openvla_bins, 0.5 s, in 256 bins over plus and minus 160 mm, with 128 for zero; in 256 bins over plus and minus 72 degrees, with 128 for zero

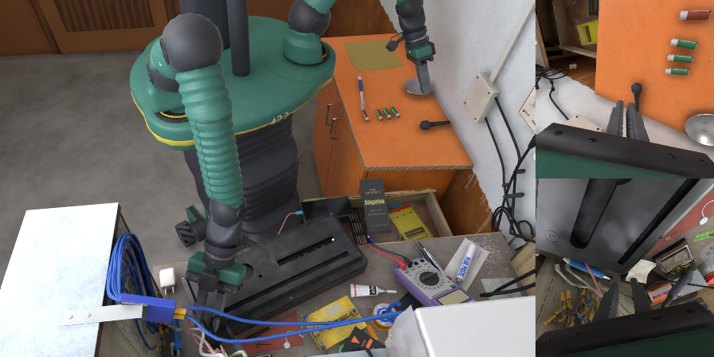R -128 304 855, -19 95 25, 95 25 -20, 23. L 503 -286 1292, 35 83 43, 0 -46 89, 8. Base. Camera 942, 0 -63 -77

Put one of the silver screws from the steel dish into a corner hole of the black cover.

125 143 140 128 128 128 54 137 107 190 162 170 166 21 128 128 128
